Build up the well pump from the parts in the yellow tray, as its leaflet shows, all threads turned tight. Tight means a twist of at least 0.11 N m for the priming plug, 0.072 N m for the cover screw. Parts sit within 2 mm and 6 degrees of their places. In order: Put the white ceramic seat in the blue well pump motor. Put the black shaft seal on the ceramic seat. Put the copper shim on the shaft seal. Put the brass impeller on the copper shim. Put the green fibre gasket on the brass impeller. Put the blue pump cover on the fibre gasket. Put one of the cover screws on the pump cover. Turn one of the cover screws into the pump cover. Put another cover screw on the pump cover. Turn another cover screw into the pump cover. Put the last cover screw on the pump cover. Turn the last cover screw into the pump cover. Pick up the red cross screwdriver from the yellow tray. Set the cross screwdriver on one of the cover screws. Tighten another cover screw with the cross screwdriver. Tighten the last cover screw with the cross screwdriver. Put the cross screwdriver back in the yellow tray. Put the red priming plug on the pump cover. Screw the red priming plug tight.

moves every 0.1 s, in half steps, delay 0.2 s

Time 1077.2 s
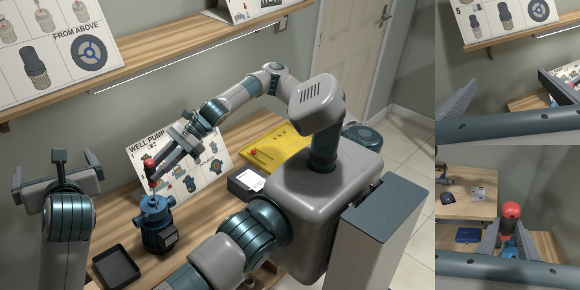C537 R447697469430549448440499580033e549670567 L410637414456528585589503545128e430695325

R527496519498456502500
R525496519498454500500
R527496521498454502500
R525496519500454502500
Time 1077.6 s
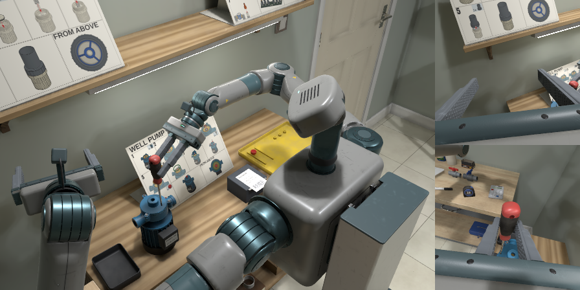C537 R451697472445549432422499562033e555671569 L410637414456528585589503545128e430695325

R525496519500454502500
R523496519500456502500
R521496521500458502500
R519498517500466502500
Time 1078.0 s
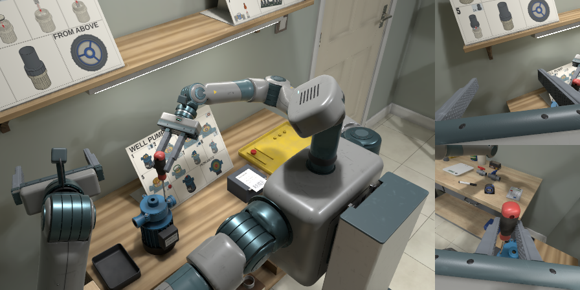C537 R454696476465549420408499539033e552683568 L410637414456528585589503545128e430695325

R512496514500474500500
R508496508
R506498504500492500500
hold
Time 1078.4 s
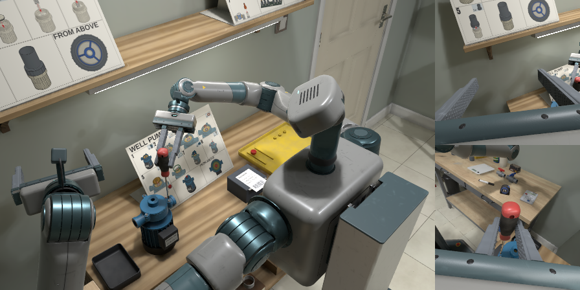C537 R456696479481548414402499521033e547687565 L410637414456528585589503545128e430695325

hold
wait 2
R504502502
R502506504500498500500
R502510504500496500500
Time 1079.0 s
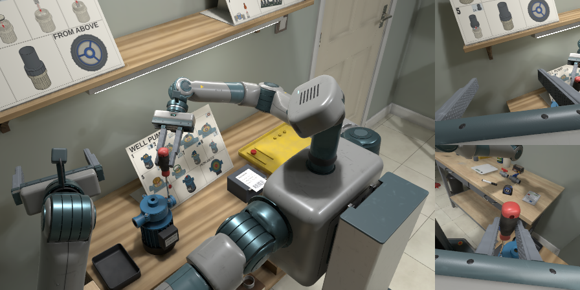C537 R457696479483548414402499518033e545688564 L410637414456528585589503545128e430695325

R502510504
R502510504500496500500
R502510504
R504510502
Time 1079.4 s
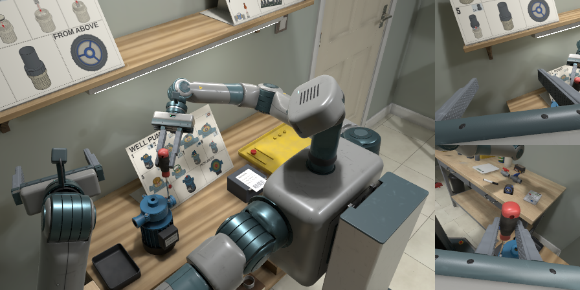C537 R456698480485548414401499517033e545689564 L410637414456528585589503545128e430695325

R504512500
hold
R504498500
R504498500500500500500
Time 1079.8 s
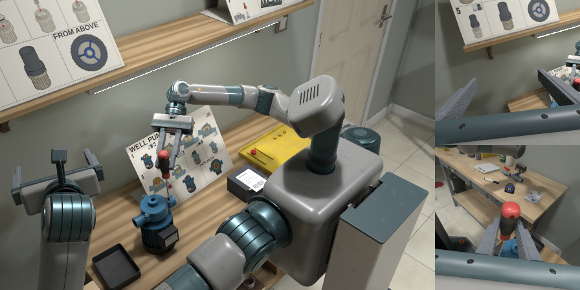C537 R456700480486548413401499516033e545690563 L410637414456528585589503545128e430695325

hold
hold
hold
hold
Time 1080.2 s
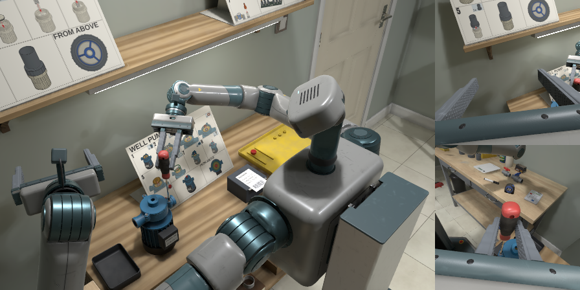C537 R456700480485548413401499516033e545690563 L409637414456528585589503545128e430695325

hold
R504500502500510500500
R502502502500524500500
R502504502500536500500
R502506500502542500500
R502506502502544500500
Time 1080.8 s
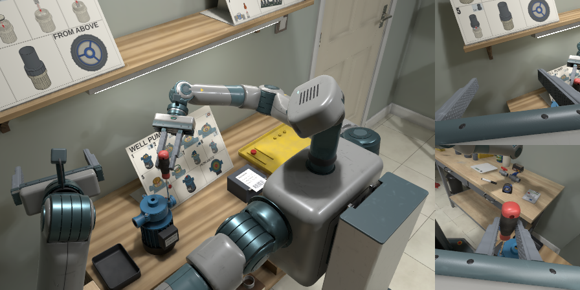C537 R456700480481547414402499521033e547690565 L409637414456528585589503545128e430695325

R498506502502546498500
R498506502502546498500
R498506502502546498500
R502506504502546500500
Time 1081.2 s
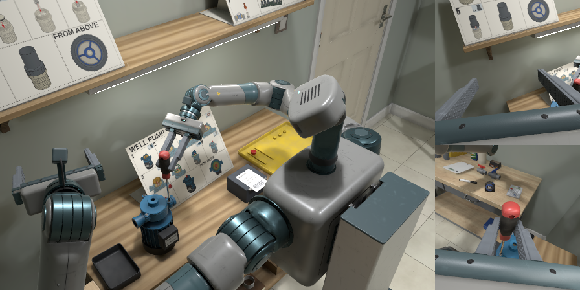C537 R456700480459547422411498545033e557688570 L410637414456528585589503545128e430695325

R504508504502546500500
R502506504502546498500
R504508504502546498500
R502506504502546496500
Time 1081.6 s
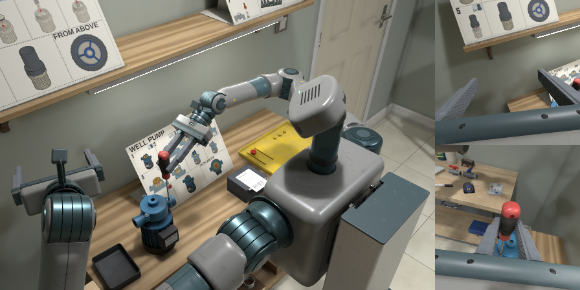C537 R456700481440547435426498568033e565677574 L410637414456528585589503545128e430696325

R500506502502546496500
R498508504500546496500
R500508504500548498500
R498506506498548498500
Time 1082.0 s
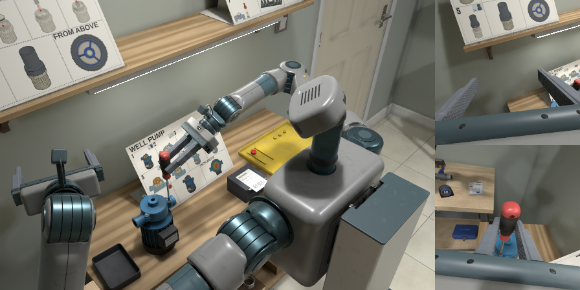C537 R456700481425547454446497584033e565673574 L410637414456528585589503545128e430695325

R500506506498548500500
R498506506498538498500
R500506504498524500500
hold
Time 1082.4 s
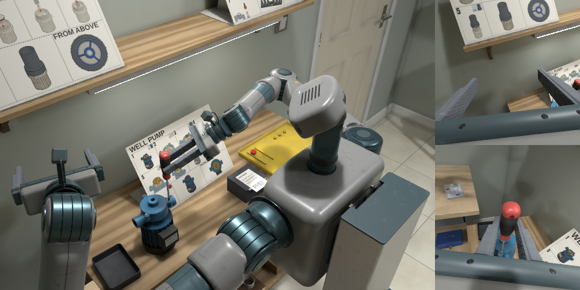C537 R456700481416548475470498595033e556678570 L410637414456528585589503545128e430695325

hold
R500506502500504498500
hold
R500506500
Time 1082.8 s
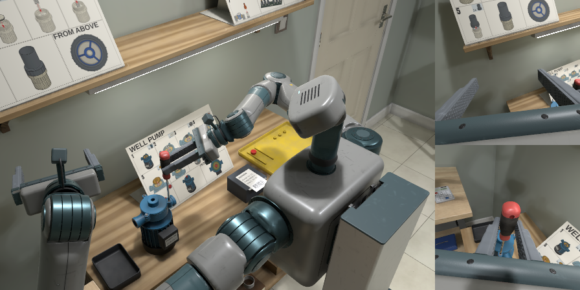C537 R456700482413547483479498598033e552680568 L410637415456528585589503545128e430695325

hold
hold
R500502500500492498500
R500498500500484498500
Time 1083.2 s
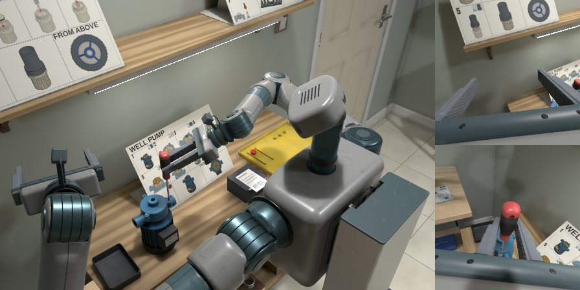C537 R455700482414547483480498598033e551680568 L410637414456528585589503545128e430695325

R504490500500484500500e526482513
R504480500500490500500e518476509
R504474500
R502476500
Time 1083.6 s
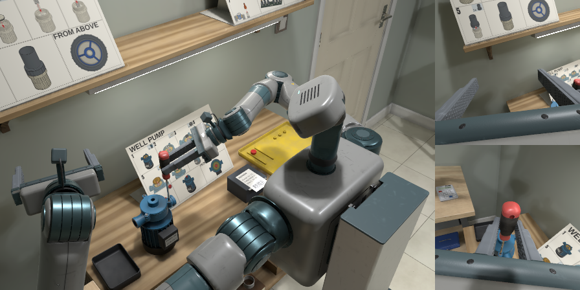C537 R455700482415548478474499597033e554679569 L409637415456528585589503545128e430695325

R502484500
hold
hold
hold
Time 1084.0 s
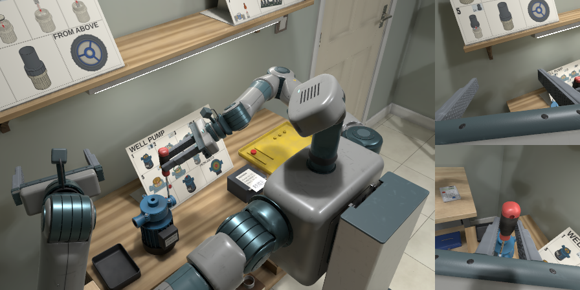C537 R455696481416548476472498596033e555675570 L410637414456528585589503545128e430696325

hold
hold
Re496526500
Re490552494
Re486570490
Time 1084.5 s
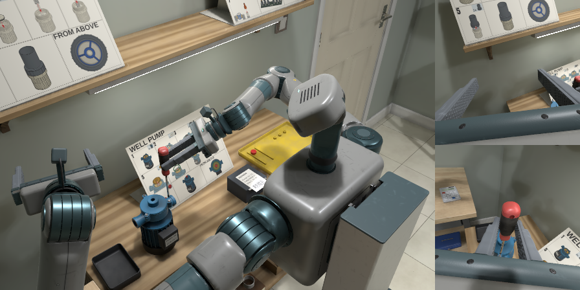C537 R455696482416548476472498596033e555675570 L410637414456528585589503545128e430695325

Re486574490
hold
hold
hold
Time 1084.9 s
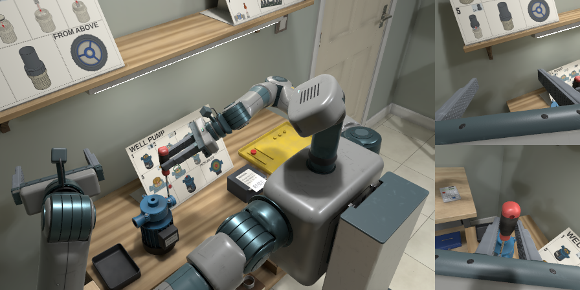C537 R455696482416548476472498596033e553684569 L410637414456528585589503545128e430695325

hold
R516488509
R531480521
R557482546
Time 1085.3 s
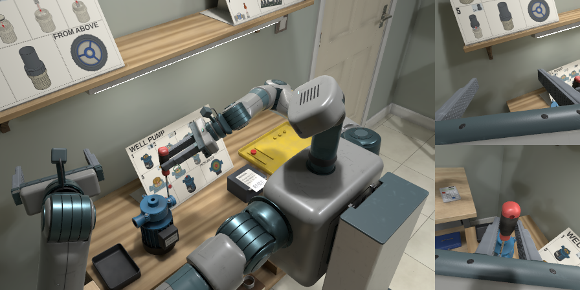C537 R455696482416548476472498596033e552687568 L410637414456528585589503545128e430695325

R580492566502498498500
R593506581506496490500
R597518587509494482500e637462540
R597530585513494474500e627452530
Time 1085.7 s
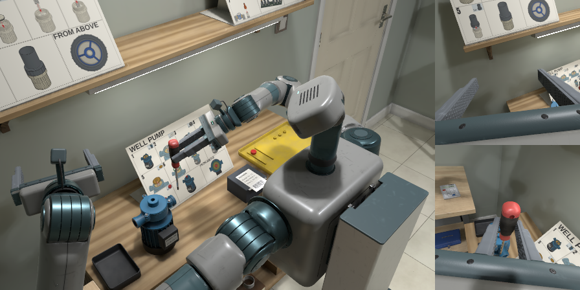C537 R464694490416549476472498596033e563686573 L409637414456528585589503545128e430695325

R601538579517492469500
R602546575519492467500
R600548575519490465500
R600550577519490465500
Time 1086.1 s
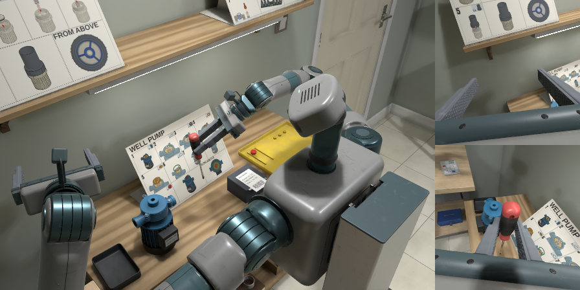C537 R481699504425562478468494594033e585680579 L410637414456528585589503545128e430696325

R601550581517490465500
R601554583517492465500e582484495
R601558579519492465500e576486496
R603560579519490465500
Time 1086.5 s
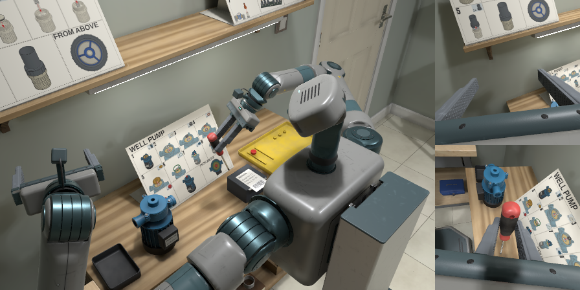C537 R497708518440578482461491592033e602676580 L410637414456528585589503545128e430696325

R605562579519490465500
R607564581519492465500
R607566581519492465500
R609566581519492467500
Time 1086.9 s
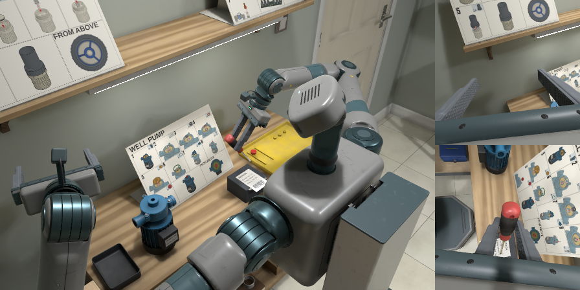C537 R514719532457590488454490588033e615675579 L410637414456528585589503545128e430696325

R609568579519492467500e558510486
R607568579519492467500e554508486
R607566579517492467500e548512485
R606568577517492467500e548516485
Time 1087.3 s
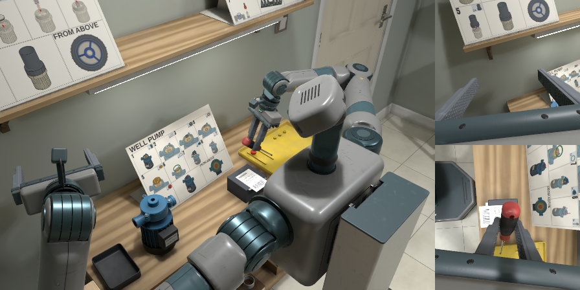C537 R532731546475597497448490585033e626677577 L410637415456528585589503545128e430696325

R608566577517492469500e549514482
R608568575517492469500
R608568575517492469500
R608566573517492471500
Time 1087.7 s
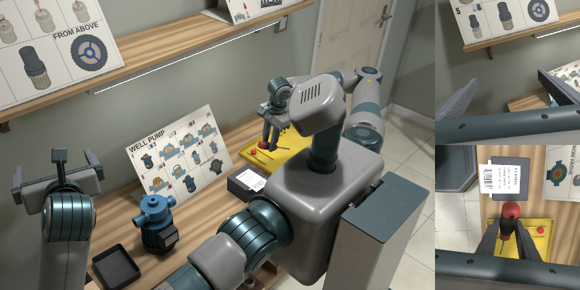C537 R549742559493600506442492581033e635679574 L410637415456528585589503545128e430696325

R606564573517492471500
R608566573517492471500
R606564575515494472500
R606562575515494474500
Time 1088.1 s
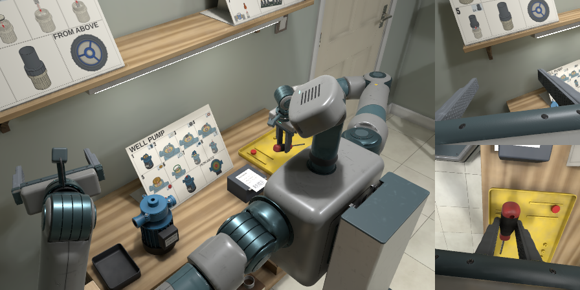C537 R567754572510598515437494577033e644682571 L410637415456528585589503545128e430696325

R604562573515494474500e531508483
R594560563515494478500
R580558552511494482500
R553554534508496488500
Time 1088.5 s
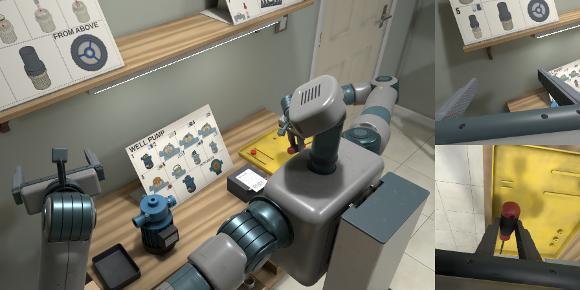C537 R585765585524594524433498574033e651685567 L410637415456528585589503545128e430696325

R531546519
R514534506504498496500
hold
hold
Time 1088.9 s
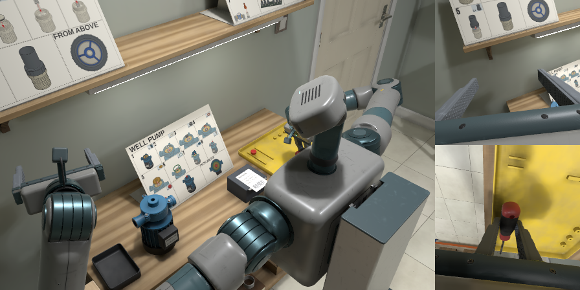C537 R593775591530591528431500573033e654686565 L410637415456528585589503545128e430696325

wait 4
R500498498
R498498498
hold
hold
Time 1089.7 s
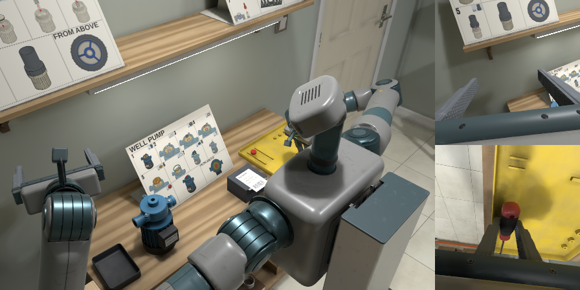C537 R594776591530591530431500572033e653687566 L410637415456528585589503545128e430696325

hold
R500512502500502500500
R500526500
R500534500
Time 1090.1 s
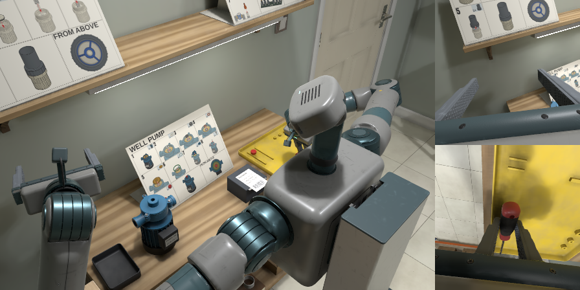C537 R593776591530591529431500572033e653687566 L410637415456528585589503545128e430696325

R500528500500500500510
R500518500500500500508
hold
hold
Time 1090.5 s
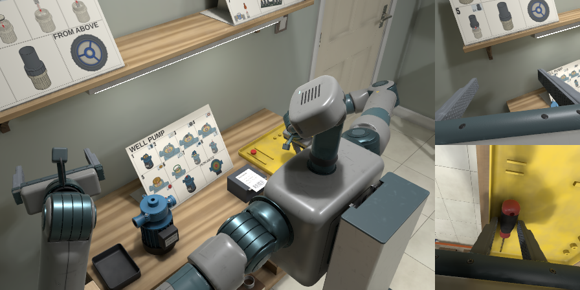C537 R593781591531591529432500573043e651689566 L410637415456528585589503545128e430696325

hold
hold
hold
hold
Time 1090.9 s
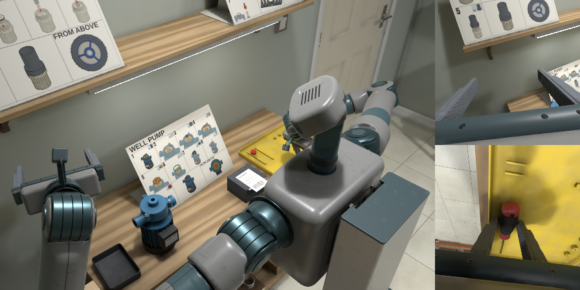C537 R593782591531591529432500573041e651690567 L410637415456528585589503545128e430696325

hold
R502484498
R502468498498498500500
R502454498494486496500
R500450500490470492500
R488438500484452489500
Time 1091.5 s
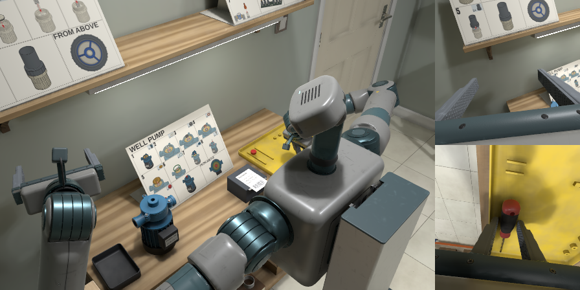C537 R593780591531591529432500573041e652689566 L410637415456528585589503545128e430696325

R470430503478440487500
R436444506470432491500
R404466507464426495500e441484532
R380488510462420499500
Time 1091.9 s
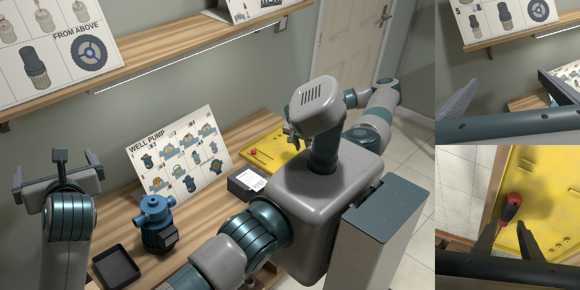C537 R591770592529591528417510554041e653686566 L410637415456528585589503545128e430696325

R372502512462418503495
R368508512464416505500
R368510510466416509500
R368510510470418513500
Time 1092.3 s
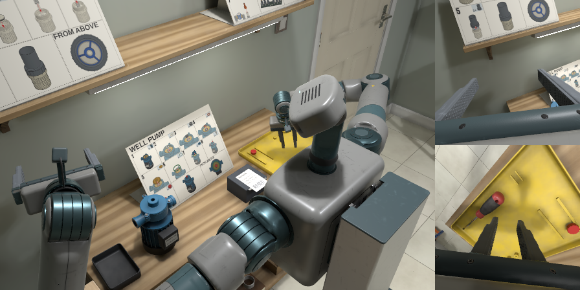C537 R573767593520596519402519509037e642684571 L410637415456528585589503545128e430696325

R372510510472420515500
R384516510479426517500
R402520507482434515500
R436530504490456510500
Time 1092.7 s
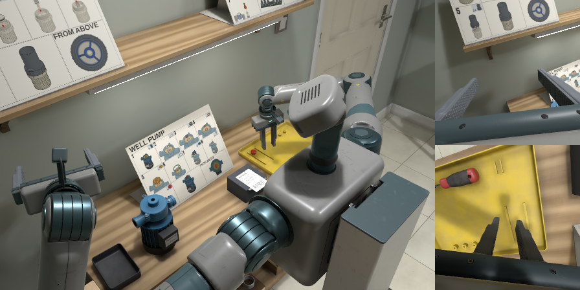C537 R550769595509599507409511460036e627686576 L410637415456528585589503545128e430696325

R466534503494478506500
R488526500498492504500
hold
hold
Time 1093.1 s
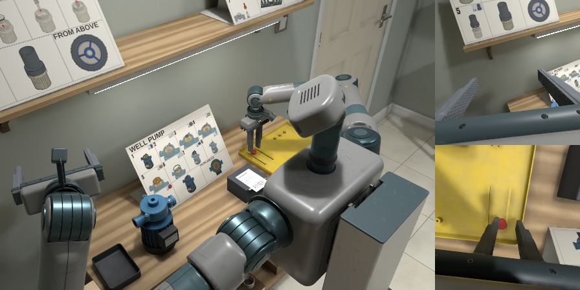C537 R537773596501600500425501434036e618689578 L410637415456528585589503545128e430696325

hold
hold
R507498518
R509498532
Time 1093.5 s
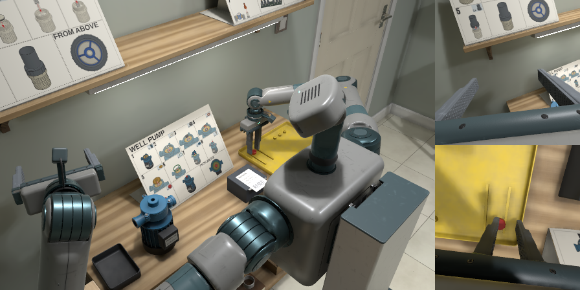C537 R536775596500600500425500433036e618690578 L410637415456528585589503545128e430696325

R509512532502502500500
R505526520e492506500
R504536508e490510500
R502532502
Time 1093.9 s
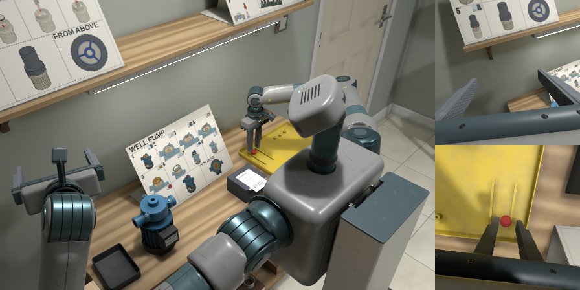C537 R537776600500600500425500434036e617690578 L410637415456528585589503545128e430696325

R502522500
hold
hold
R502498498500500502464
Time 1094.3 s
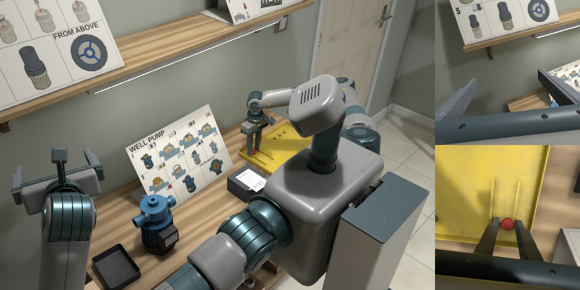C537 R537781601500600500425501434036e616691578 L410637415456528585589503545128e430696325

hold
hold
hold
hold
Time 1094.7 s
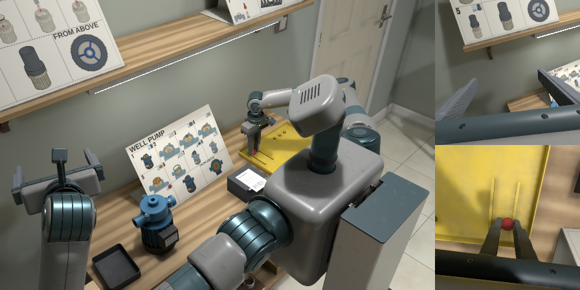C537 R537782601500600500425500434025e617692578 L410637415456528585589503545128e430696325

hold
R502482500
R502464498
R500442494500498500500
R495428482500496500500
R485420456500488498500
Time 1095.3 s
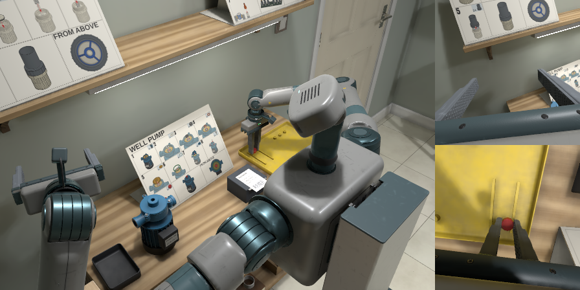C537 R537778601500600500425500434025e617691578 L410637415456528585589503545128e430696325

R474414429500482498500
R465416405498476498500
R463416395498474500500
R461420391498474500500e468462507
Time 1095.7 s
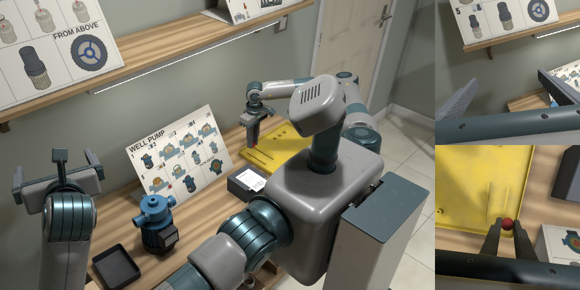C537 R534765593500600501430501429025e618686578 L410637415456528585589503545128e430696325

R463420391498474500500e460460507
R461420391498474500500e452464508
R461420391498472500500e446468506
R461422389498472500500e436466504
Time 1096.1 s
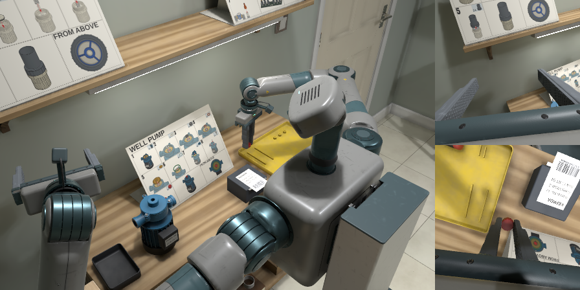C537 R528751575500600501442501419025e613680579 L410637415456528585589503545128e430696325

R461422391500472500500e430458502
R463422391500474498500
R461420391498474498500
R463420391498474500500
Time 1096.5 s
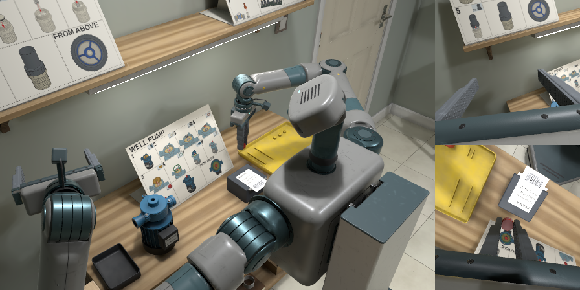C537 R521738556500600501456501410025e604673580 L410637415456528585589503545128e430696325

R461420391498472500500
R459424391498472500500
R455428389498472500500e395446475
R447434390498470500500e391446469
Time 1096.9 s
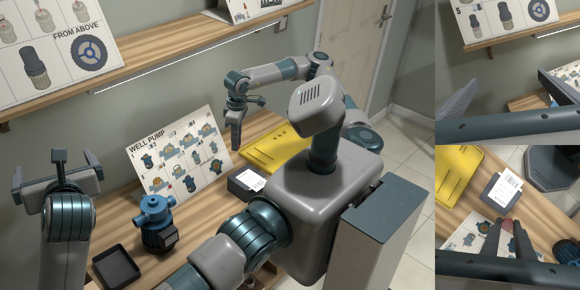C537 R514724537500600501471501404025e590665579 L410637414456528585589503545128e430696325

R439442392500470500500
R427454394500470500500
R415466399500468500500
R405482403498468500500
